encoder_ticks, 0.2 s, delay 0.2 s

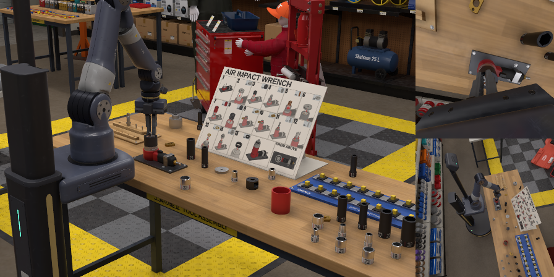R joints -11 27 116 0 38 -20, 373 62 110, 0 0 -100, 51 -86 0, 8. Torso joints 575. Base. Camera -1069 -1582 833, 69 65 -33, 69 -73 0
1923,2354,3362,2050,2478,1822,8,575,0,0,2048

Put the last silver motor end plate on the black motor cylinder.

1931,2312,3350,2050,2532,1812,9,575,0,0,2048
